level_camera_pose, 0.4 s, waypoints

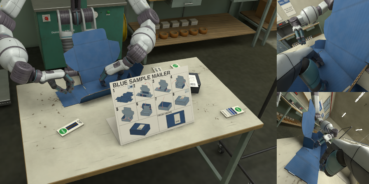R -302 938 1150, 43 90 5, 78 -40 48, 0, tips 22 49 151, 30 67 153, 6 70 153. L -82 995 1324, -10 98 15, 93 4 37, 59, tips 18 -20 152, 30 -99 154, 6 -99 154. Base. Camera 1019, 5 62 78, 100 -8 0
R424735537543590505578460548000t500500500i500500500m500500500 L479749581490598515593504537059t500500500i500500500m500500500 B500500500

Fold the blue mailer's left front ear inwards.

R423736535543590503578461548008t499495502i500505501m500502501 L479754582488598517592504538073t509509502m498491503
